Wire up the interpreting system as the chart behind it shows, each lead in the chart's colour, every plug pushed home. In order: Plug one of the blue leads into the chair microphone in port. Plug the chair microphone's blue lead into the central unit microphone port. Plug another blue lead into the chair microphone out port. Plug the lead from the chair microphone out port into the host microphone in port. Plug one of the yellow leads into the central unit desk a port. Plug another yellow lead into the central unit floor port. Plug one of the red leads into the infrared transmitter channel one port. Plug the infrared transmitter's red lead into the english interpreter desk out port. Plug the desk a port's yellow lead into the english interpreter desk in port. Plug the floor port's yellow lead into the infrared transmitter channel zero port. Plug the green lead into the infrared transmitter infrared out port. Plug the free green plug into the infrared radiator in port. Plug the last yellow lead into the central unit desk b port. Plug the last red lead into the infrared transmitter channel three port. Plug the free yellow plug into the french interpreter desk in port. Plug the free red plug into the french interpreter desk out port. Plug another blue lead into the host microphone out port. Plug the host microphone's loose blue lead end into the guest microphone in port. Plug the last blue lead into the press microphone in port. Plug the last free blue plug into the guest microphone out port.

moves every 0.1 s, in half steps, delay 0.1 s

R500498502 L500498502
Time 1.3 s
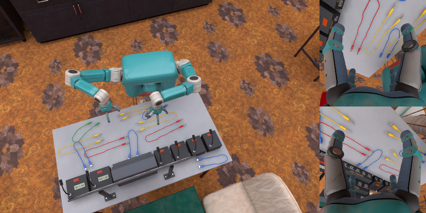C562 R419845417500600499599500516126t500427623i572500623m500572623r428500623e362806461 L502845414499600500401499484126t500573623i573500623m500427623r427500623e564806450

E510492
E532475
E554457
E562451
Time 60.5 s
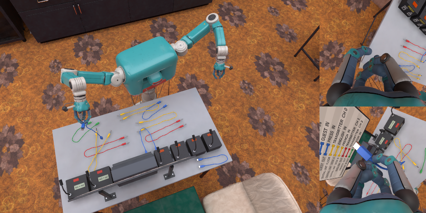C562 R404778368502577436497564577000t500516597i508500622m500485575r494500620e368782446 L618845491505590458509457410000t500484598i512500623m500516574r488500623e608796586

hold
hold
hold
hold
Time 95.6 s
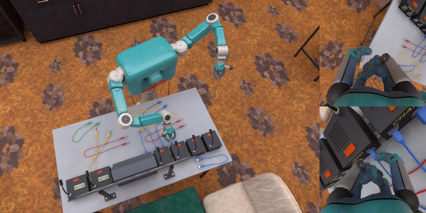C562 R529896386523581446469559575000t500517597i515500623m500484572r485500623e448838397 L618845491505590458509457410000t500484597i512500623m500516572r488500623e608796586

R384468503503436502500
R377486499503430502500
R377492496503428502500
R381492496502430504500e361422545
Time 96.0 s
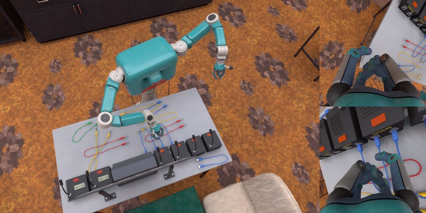C562 R506888388543582462439557555000t500517596i515500623m500484572r485500623e415826394 L618845491505590458509457410000t500484597i512500623m500516573r488500623e608796586

R400492496501440503500
R423490496502452501500
R433494495502456501500
R431494494501458503500
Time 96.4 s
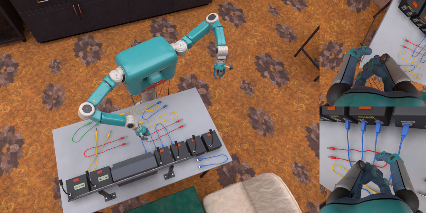C562 R485887388553583485420555524000t500517597i515500623m500484572r485500623e391813404 L618844491505590458509457410000t500484597i512500623m500516573r488500623e608796586

R432494497499458502500
R434494498500456500500
R431494498501454503500e462510529
R418492497501448503500e461516530
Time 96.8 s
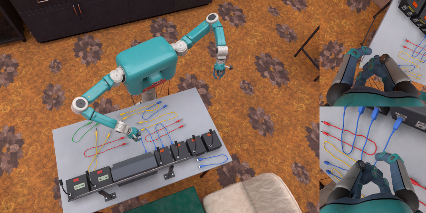C562 R470887387554584501416554499000t500517597i515500623m500484572r485500623e381809411 L618845491505590458509457410000t500484597i512500623m500515573r488500623e608796586

R403492498499440502500
R394490497497434501500
R388490496499428502500
R385492494499426502500
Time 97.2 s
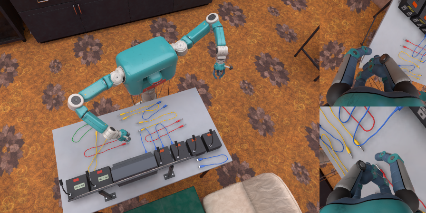C562 R449885387547585522423552464000t500517596i515500623m500485572r485500623e373810417 L618844491505590458509457410000t500484597i512500623m500516573r488500623e608796586

R383496493497426501500
R384506496497432501500
R387522498499442502500m500499505
R405540499499460502500
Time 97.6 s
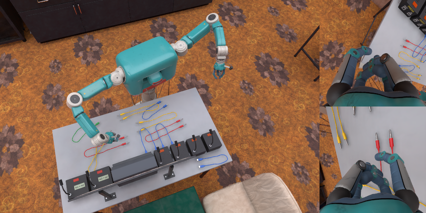C562 R424885386529586542451551429000t500517597i515500623m500484572r485500623e372810419 L618844491505590458509457410000t500484597i512500623m500516572r488500623e608796586

R426556500499478502500
R446556500500490500500
R465546500
R481526500
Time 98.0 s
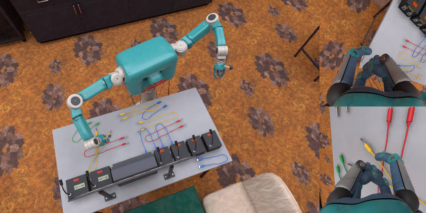C562 R406896386519586547466550421000t500517596i515500623m500484572r485500623e371814419 L618844491505590458509457410000t500484597i512500623m500515573r488500623e608796586

R495508501
R500500500
hold
hold
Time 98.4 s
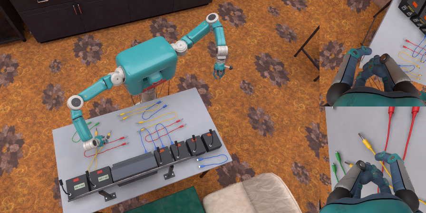C562 R404900385519586546466550420000t500517597i515500623m500484572r485500623e371816418 L618844491505590458509457410000t500484597i512500623m500516572r488500623e608796586

Lm500501505
hold
R503496499
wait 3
Ri497500501r503500500
hold
Ri497500500r503500500
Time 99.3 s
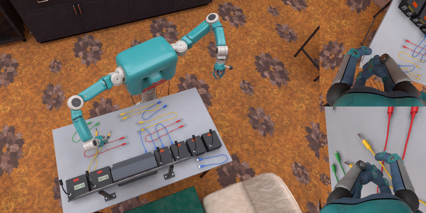C562 R404900385519586546466550420000t500517596i515500623m500484572r485500623e371816418 L618844491505590458509457410000t500484597i512500623m500516572r488500623e608796586

hold
hold
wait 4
R500516516
R502536532499500502500
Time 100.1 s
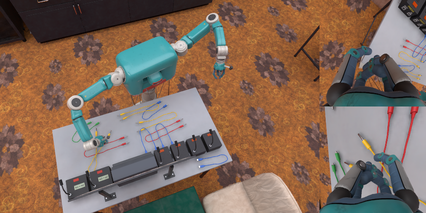C562 R404900385519586546466550420000t500517596i512500623m500484572r488500623e371816418 L618844491505590458509457410000t500484597i512500623m500515573r488500623e608796586

R505548538
R506552536500498500500
R503548525500498500500e505518491
R501538510e509516489
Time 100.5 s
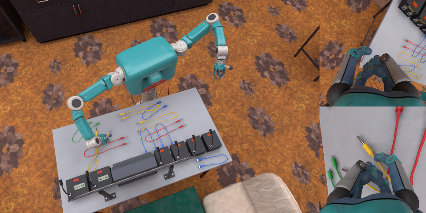C562 R405910392518587546466550420000t500517597i512500623m500484572r488500623e371818419 L618844491505590458509457410000t500484597i512500623m500516572r488500623e608796586

R499520502
R500506500
hold
hold
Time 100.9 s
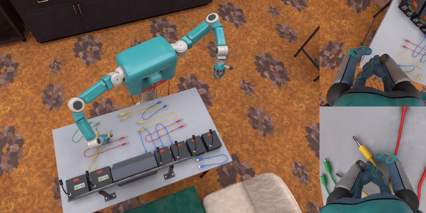C562 R406915394518587546467550420000t500517597i512500623m500484571r488500623e372820417 L618845491505590458509457410000t500484597i512500623m500515573r488500623e608796586

Ri491500497r508500498
Ri486500492r514500492
hold
R499498502i491500494
hold
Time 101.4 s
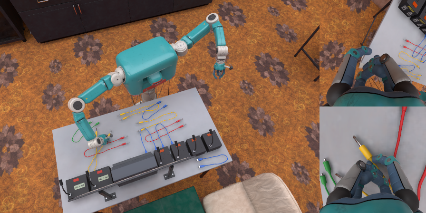C562 R406915393518587546467550420000t500517597i507500621m500484572r492500622e372820417 L618844491505590458509457410000t500484597i512500623m500516572r488500623e608796586

Rr509500494
hold
Ri492500495
hold
hold
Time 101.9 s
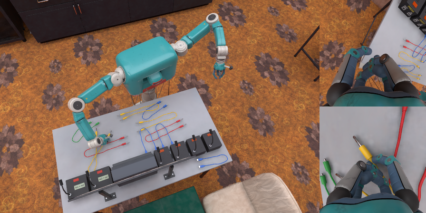C562 R406915394518587546467550420000t500517596i507500621m500485572r492500621e372820417 L618844491505590458509457410000t500484597i512500623m500515572r488500623e608796586

R502474489
R503448479500504500500
R504436474500524500500
R505436475500546500500
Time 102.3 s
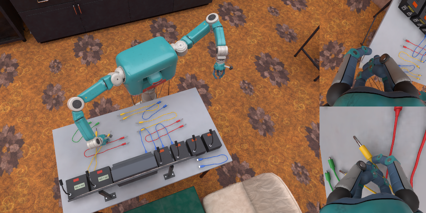C562 R406909390520587545464550421000t500517596i507500621m500485572r492500621e371818418 L618845491505590458509457410000t500483597i512500623m500516572r488500623e608796586

R510444480500564500500
R514454485500574500500
R519462488501578498500
R524468491501578498500
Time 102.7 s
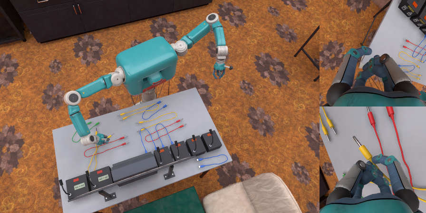C562 R409898386539587531431550447000t500517597i507500621m500484571r492500621e368810424 L618844491505590458509457410000t500484596i512500623m500515572r488500623e608796586

R532474493501576498500
R537480497500576500500
R541488501500578500500
R541494501500576500500
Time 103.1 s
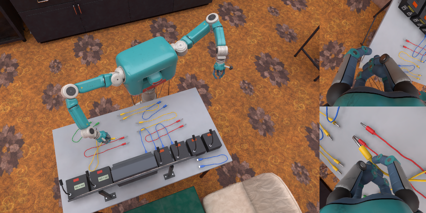C562 R417893384550586504414550493000t500517596i507500621m500485572r492500621e364803432 L618844491505590458509457410000t500483597i512500623m500516572r488500623e608796586

R532498501500562500500
R526500499498546499500
R522502499498538499500
R521502501500536500500
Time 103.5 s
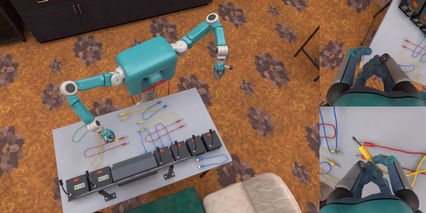C562 R424893383548586482419551529000t500517596i507500621m500485572r492500621e364799435 L618844491505590458509457410000t500484597i512500623m500516572r488500623e608796586

R519504500500536500500
R515504498501534498500
R515504495501532498500
R515504495500532500500
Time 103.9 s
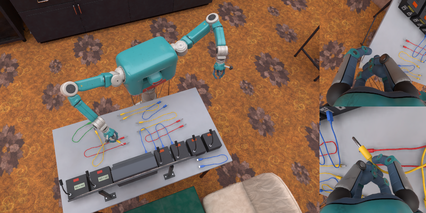C562 R427894383543586471429551548000t500517597i507500621m500484571r492500621e364799434 L618844491505590458509457410000t500484597i512500623m500515572r488500623e608796586

R515506495499534502500
R516510493499540502500
R519514488498548499500
R521516485498552499500
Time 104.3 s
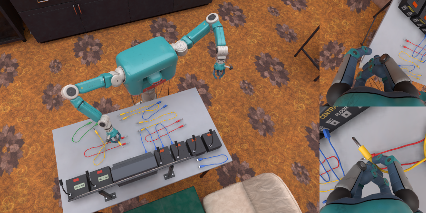C562 R431897381533586461444551565000t500517596i507500621m500485572r492500621e365803431 L618844491505590458509457410000t500483597i512500623m500516572r488500623e608796586

R521530473498550499500 Lm500501505
R523544462498544499500
R518546462500528500500
R514538469500512500500
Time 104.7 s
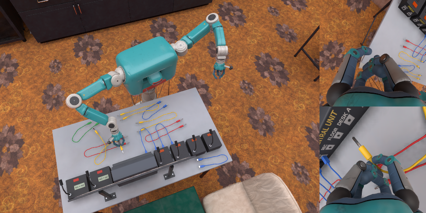C562 R436905375519585451470552580000t500517596i507500621m500485572r492500621e368817422 L618844491505590458509457410000t500484596i512500623m500516572r488500623e607796586

R506520483
hold
R499498502
hold
R500498500
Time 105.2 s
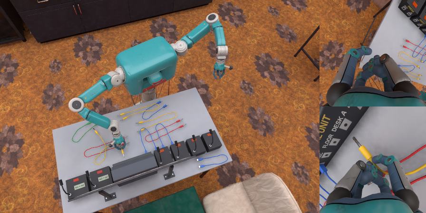C562 R437909371517585451472552580000t500517597i507500621m500484571r492500621e370824419 L618844491505590458509457410000t500483597i512500623m500516572r488500623e608796586

R505500487498502499500
R510502471497504498500
R511502467496504500500
R509500473
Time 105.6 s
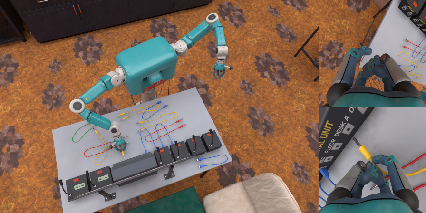C562 R438909367517584449474554580000t500517596i507500621m500485572r492500621e371826418 L618844491505590458509457410000t500484597i512500623m500516572r488500623e608796586

R506498485
hold
R500498500
hold
hold
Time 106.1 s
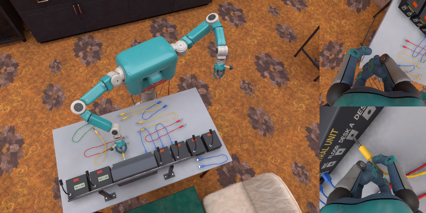C562 R439910364516584448474554580000t500517597i507500621m500484571r492500621e373828416 L618844491505590458509457410000t500483597i512500623m500516572r488500623e608796586

hold
R499498502
hold
hold
R499498502
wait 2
R499498497501502498500
R500496496
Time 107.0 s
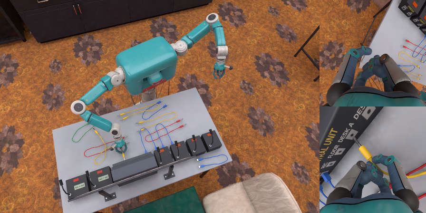C562 R439910364516584448474554580000t500517596i507500621m500485572r492500621e373828416 L618844491505590458509457410000t500483597i512500623m500515572r488500623e608796586

R501496494
R502498492
R504498493
R504496493
